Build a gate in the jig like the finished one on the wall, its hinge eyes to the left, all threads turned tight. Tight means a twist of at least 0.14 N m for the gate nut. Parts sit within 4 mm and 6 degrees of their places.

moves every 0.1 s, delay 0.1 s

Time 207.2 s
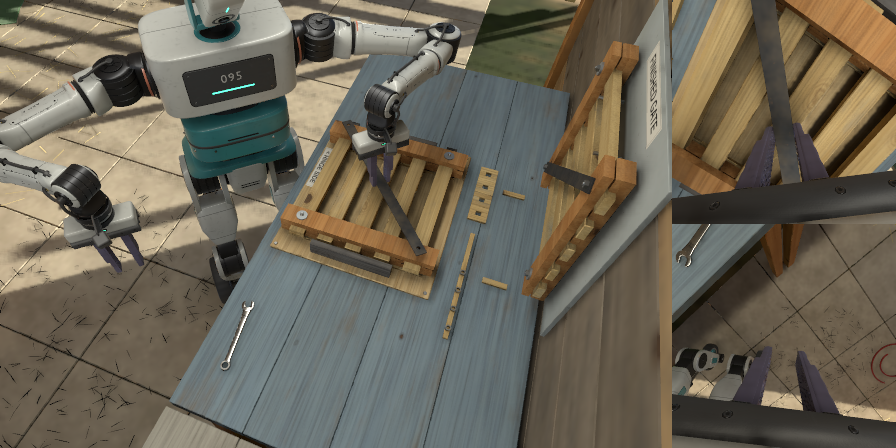C555 R385728381500600500406500465036e319673416 L529737451507600502407507465027e566675512

L499504501
L499504501
L500504500
L500504499
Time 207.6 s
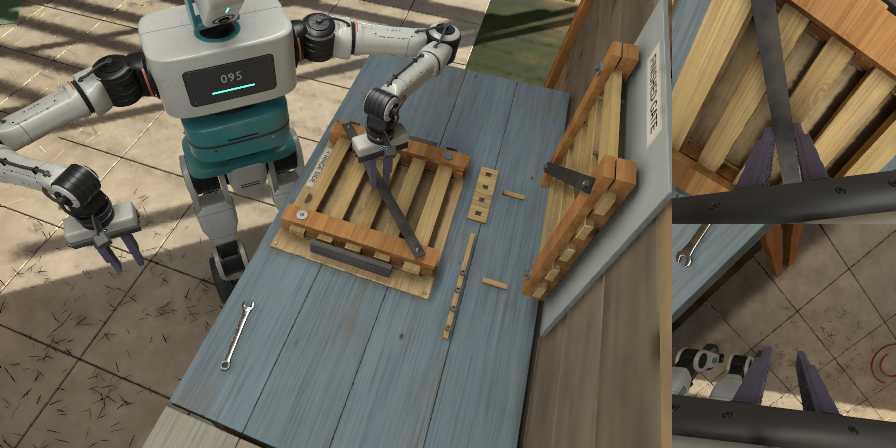C555 R385728381500600500406500465036e319673416 L529739451507600502407507465027e566676512

L500504500
hold
L500499500
hold
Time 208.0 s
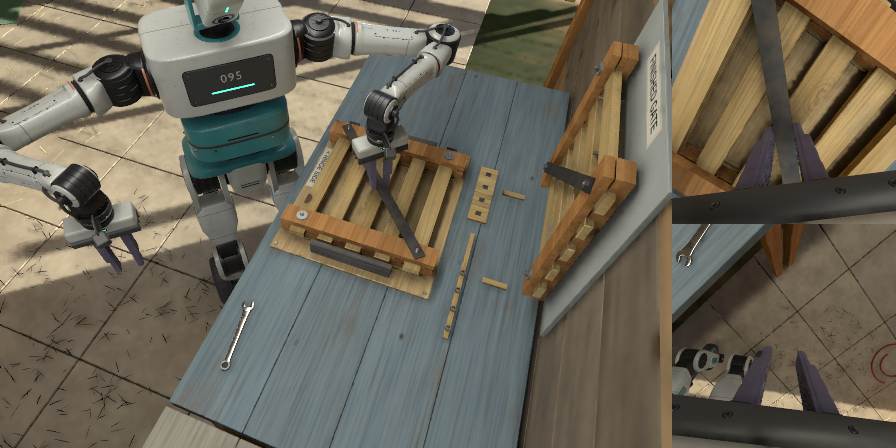C555 R385728381500600500406500465036e319673416 L529740451507600502406507465027e566676512

hold
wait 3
L500500500500500500511
hold
hold
